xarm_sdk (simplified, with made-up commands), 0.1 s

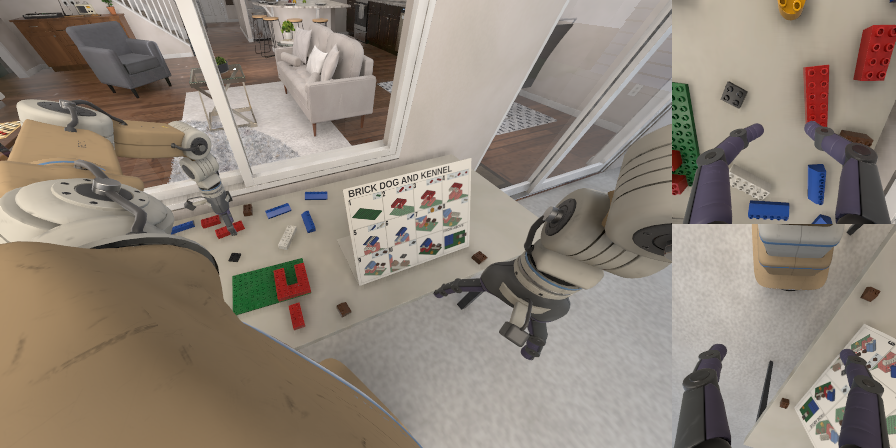R 345 -40 243, 0 0 -100, 0 100 0, 126, tips 0 -74 146, 0 74 147. L 217 649 71, 1 -1 -100, 35 94 -1, 46, tips 0 32 146, 0 -31 146. Base. Head 42 48. Camera 80 56 639, 50 44 -75, 67 -74 0
right.set_servo_cartesian([344.6, -39.7, 243.2, -179.9, -0.1, 180.0])
right.set_gripper_position(850)
right.move_thumb(0.0, -74.4, 146.1)
right.move_index(0.0, 73.6, 146.7)
left.set_servo_cartesian([216.9, 649.3, 71.4, -179.7, 0.5, 159.4])
left.set_gripper_position(312)
left.move_thumb(0.0, 31.7, 146.0)
left.move_index(0.0, -31.2, 146.5)
base.move(0.0, 0.0, 0.0)
head.move(41.9, 48.1)

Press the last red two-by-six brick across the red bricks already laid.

right.set_servo_cartesian([344.4, -39.5, 243.0, -179.9, -0.1, 180.0])
left.set_servo_cartesian([220.0, 686.1, 70.5, -180.3, 0.3, 160.9])
left.set_gripper_position(309)
left.move_thumb(0.0, 31.6, 146.0)
left.move_index(0.0, -30.9, 146.4)
base.move(-0.2, 0.0, 0.0)
head.move(41.8, 48.1)
